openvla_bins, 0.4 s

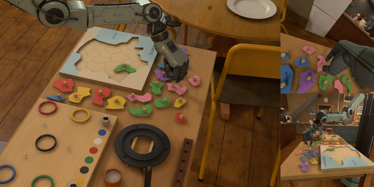R 127 -64 1478, -5 73 68, 74 49 -46, 8, tips 19 37 148, 21 76 150, 8 52 90, -14 48 80. Base. Camera 1019, 4 -73 -68

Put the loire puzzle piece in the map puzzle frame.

129 133 131 128 127 127 17 128 128 128 128 128 128 128 128 128 128 128 128 128 128 128
